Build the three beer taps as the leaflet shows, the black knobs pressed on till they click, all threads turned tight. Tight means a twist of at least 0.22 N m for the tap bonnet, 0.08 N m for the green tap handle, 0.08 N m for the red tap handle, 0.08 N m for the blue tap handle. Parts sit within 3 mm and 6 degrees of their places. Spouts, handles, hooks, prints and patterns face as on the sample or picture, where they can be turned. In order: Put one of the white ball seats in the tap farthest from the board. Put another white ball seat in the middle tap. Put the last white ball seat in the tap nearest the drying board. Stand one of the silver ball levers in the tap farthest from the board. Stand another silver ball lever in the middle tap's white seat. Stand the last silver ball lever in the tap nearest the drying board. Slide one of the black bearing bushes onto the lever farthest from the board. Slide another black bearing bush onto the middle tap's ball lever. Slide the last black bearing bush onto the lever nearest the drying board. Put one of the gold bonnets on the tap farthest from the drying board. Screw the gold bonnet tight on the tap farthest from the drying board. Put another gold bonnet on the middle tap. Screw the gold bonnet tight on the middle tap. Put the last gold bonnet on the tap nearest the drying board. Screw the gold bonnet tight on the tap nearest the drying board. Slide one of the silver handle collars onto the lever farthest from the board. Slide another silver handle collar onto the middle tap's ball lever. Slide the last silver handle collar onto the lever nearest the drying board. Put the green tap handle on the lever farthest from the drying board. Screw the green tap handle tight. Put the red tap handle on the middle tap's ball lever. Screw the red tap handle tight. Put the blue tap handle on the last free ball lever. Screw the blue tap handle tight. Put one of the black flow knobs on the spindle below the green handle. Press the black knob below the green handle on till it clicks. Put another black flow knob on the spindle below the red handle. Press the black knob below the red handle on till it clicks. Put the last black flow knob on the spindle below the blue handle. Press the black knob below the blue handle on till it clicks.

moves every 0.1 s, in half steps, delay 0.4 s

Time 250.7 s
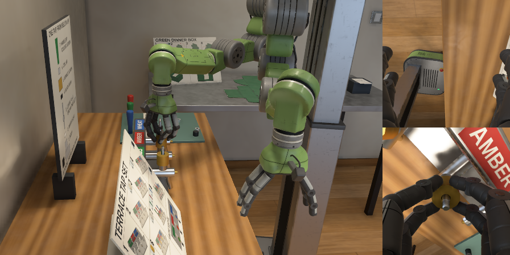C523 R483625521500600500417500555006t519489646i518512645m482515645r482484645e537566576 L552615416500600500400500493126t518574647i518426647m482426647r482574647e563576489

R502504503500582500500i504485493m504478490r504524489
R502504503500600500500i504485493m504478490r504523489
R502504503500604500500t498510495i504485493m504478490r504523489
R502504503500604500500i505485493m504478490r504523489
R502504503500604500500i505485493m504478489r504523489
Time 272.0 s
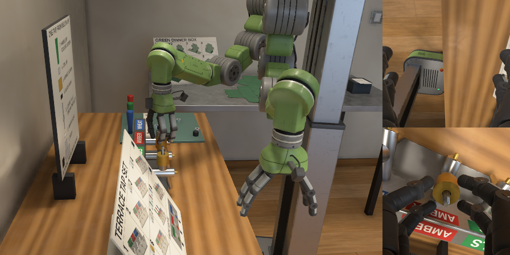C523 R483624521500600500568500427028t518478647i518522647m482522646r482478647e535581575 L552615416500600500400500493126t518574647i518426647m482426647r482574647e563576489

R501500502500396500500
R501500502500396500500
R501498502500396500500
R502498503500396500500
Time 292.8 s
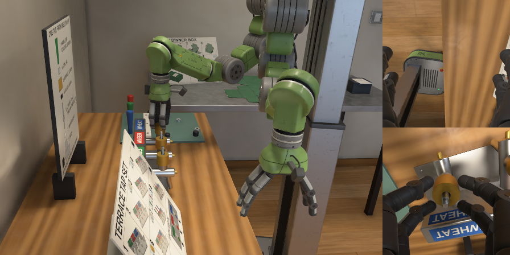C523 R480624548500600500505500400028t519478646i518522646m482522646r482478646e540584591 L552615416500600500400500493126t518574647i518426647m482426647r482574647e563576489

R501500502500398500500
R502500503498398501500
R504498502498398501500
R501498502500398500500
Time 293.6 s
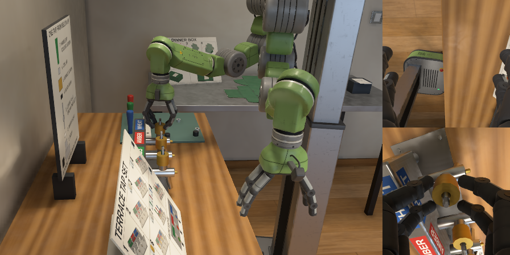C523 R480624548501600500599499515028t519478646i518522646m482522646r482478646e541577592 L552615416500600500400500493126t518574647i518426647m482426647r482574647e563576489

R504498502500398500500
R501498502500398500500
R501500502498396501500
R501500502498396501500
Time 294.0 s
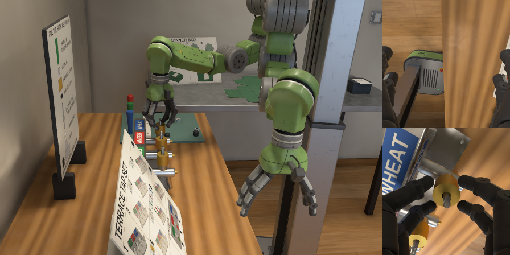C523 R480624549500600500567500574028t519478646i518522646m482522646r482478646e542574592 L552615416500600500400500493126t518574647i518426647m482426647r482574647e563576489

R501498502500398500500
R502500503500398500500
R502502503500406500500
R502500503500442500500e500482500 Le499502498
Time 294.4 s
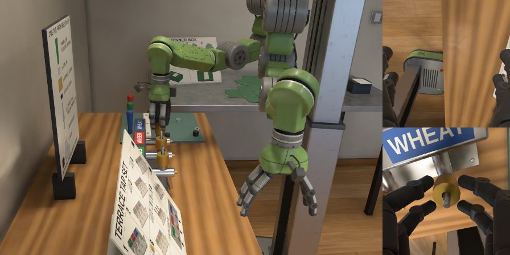C523 R480625548500600500485500599028t519478646i518522646m482522646r482478646e543571593 L552615416500600500400500493126t518574647i518426647m482426647r482574647e563576489

R503498500498480501500
hold
R501500502500500500500
hold
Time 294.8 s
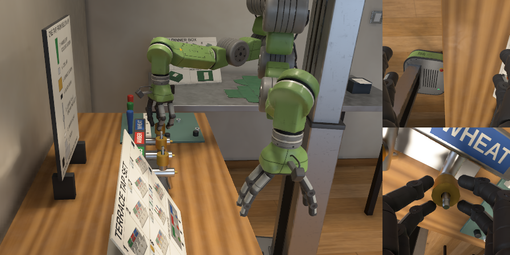C523 R480625549500600500437500577028t519478646i518522646m482522646r482478646e543567593 L552615416500600500400500493126t518574647i518426647m482426647r482574647e563576489

hold
Rt500502500i500499501m500499501r500502500
R501498502500502500500t500504500i500497501m500497501r500505500
Rt500504500i500496500m500496500
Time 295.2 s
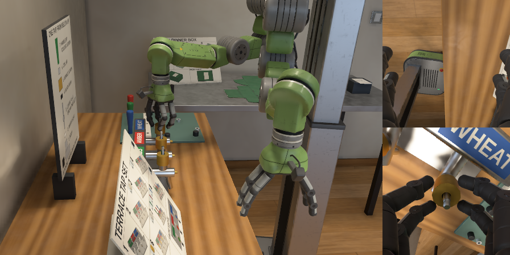C523 R480625548500600500435500576028t519478646i518522646m482522646r482478646e543567593 L552615416500600500400500493126t518574647i518426647m482426647r482574647e563576489

R502498503500508500500t500504500i500495500m500495500r500505500
R504498502500546500500t500504500i500495500m500495500r500505500
R501500502500588500500t500504500i500495500m500495500r500505500
R501500502500606500500t500499500i500499500m500495500r500501500
R502500503501608502500t500503499i500495498m500494498r500505498
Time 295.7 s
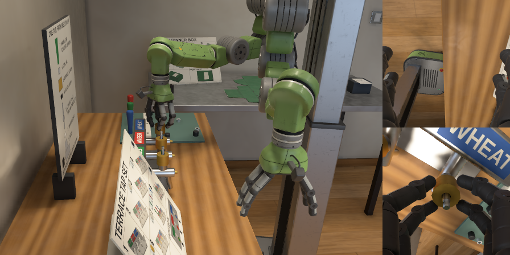C523 R480625549500600500438500578021t519482646i518519646m482519647r482482647e543567593 L552615416500600500400500493126t518574647i518426647m482426647r482574647e563576489

R502500503501608502500t500510496i500486494m500485494r500514494
R501500502500610500500t500516493i500479490m500479489r500522489
R501498502500610500500t500516493i500479491m500478490r500523490
R501498502500608500500i500480491r500521490
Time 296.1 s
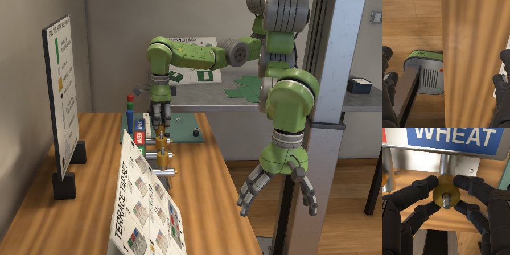C523 R480625548500600500496500600018t519483647i518517647m482517647r482484647e543570593 L552615416500600500400500493126t518574647i518426647m482426647r482574647e563576489

R501496502500608503500
R501496502501608502500
R501496502500608500500
R501496502500610500500
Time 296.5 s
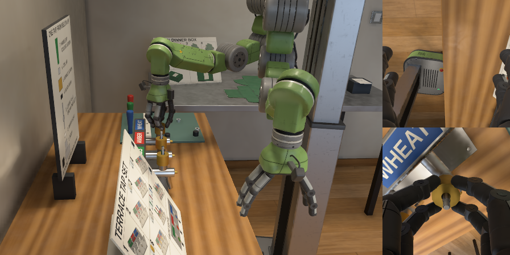C523 R480625548501600500571499570011t520487645i518514645m482514645r482487645e542575592 L552615416500600500400500493126t518574647i518426647m482426647r482574647e563576489

R502496503500610500500
R502496503500608500500
R502496503500608500500e496510495
R502496503500608500500
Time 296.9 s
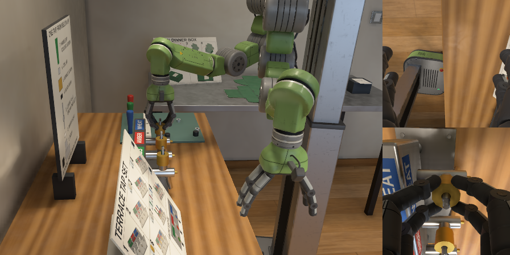C523 R480625548500600500599500485011t520487645i518514645m482513646r482487645e542579592 L552615416500600500400500493126t518574647i518426647m482426647r482574647e563576489

R502496503500608500500
R502496503500610500500
R502496503500610500500
R502496503500608500500
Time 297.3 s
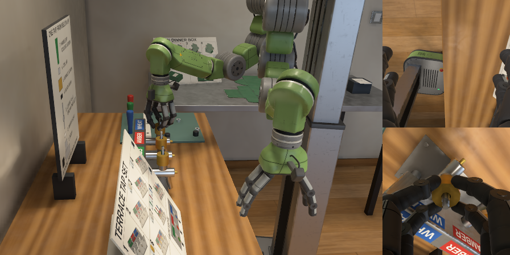C523 R480625548500600500564500423011t520487645i518514645m482513646r482487645e541582591 L552615416500600500400500493126t518574647i518426647m482426647r482574647e563576489

R502496503500608500500e496506495
R502496503500608500500
R504496502500608500500
R503496500500608500500
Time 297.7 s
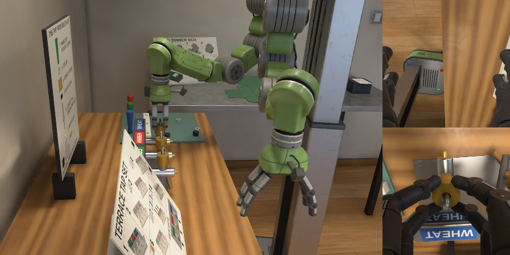C523 R480625548500600500487500401011t520487645i518514645m482514646r482487645e540586591 L552615416500600500400500493126t518574647i518426647m482426647r482574647e563576489

R503498500500610500500
R503496500500602500500
R503496500500562500500
R501496502500522500500
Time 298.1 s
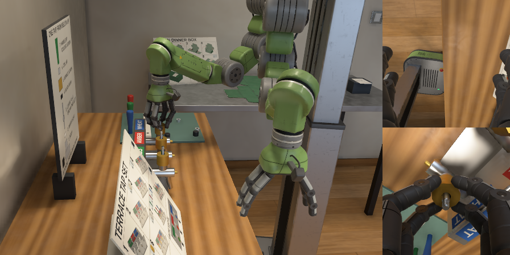C523 R480625549500600500413500451011t520487645i518514645m482513646r482487645e540589590 L552615416500600500400500493126t518574647i518426647m482426647r482574647e563576489

hold
hold
hold
hold
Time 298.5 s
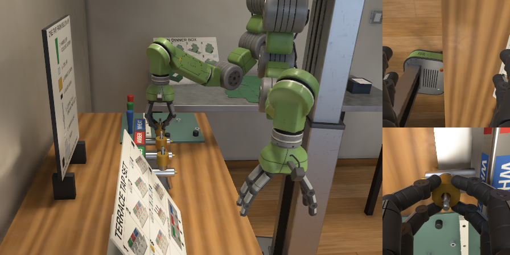C523 R480625549500600500400500498011t520487645i518514645m482513646r482487645e539590590 L552615416500600500400500493126t518574647i518426647m482426647r482574647e563576489

hold
R503494500
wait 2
Rt499506498i500489496m500490496r500511496
R503494500500498500500t500501500i500499500m500499500r500501500
Rt500499500i500501500m500501500r500499500
R503492500t500499500i500501500m500501500r500499500
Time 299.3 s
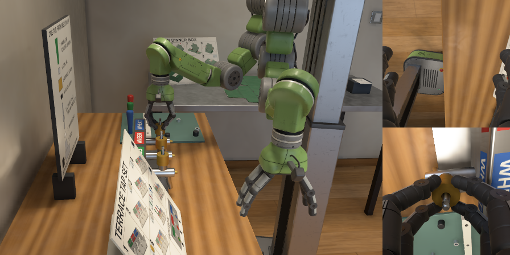C523 R480625549500600500400500498011t520487645i518514645m482513646r482487645e539590590 L552615416500600500400500493126t518574647i518426647m482426647r482574647e563576489

R501492502500498500500t500498499i500502499m500501499r500499499e500488500 Le499502498
R502496503500490500500t500497499i500502499m500502499r500499499
R502500503500454500500t499495500i500505500m500506500r500496499
R501500502500412500500t499495501i500505501r500494500
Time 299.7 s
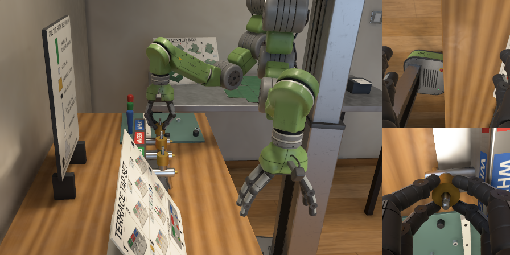C523 R480625548500600500400500497014t520485646i518516646m482516647r482484646e539590590 L552615416500600500400500493126t518574647i518426647m482426647r482574647e563576489

R501500502500394500500r500496501
R502500503500392500500t499498501
R502498503500392500500
R504498502500390500500i500501500
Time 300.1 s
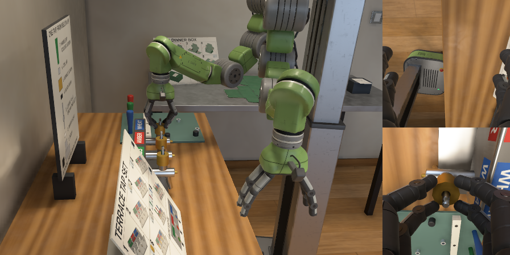C523 R479624548500600500412500453024t519480646i518520646m482521646r482479646e539587590 L552615416500600500400500493126t518574647i518426647m482426647r482574647e563576489

R503498500500390500500
R501498502500392500500
R501498502500392500500
R502500503500392500500
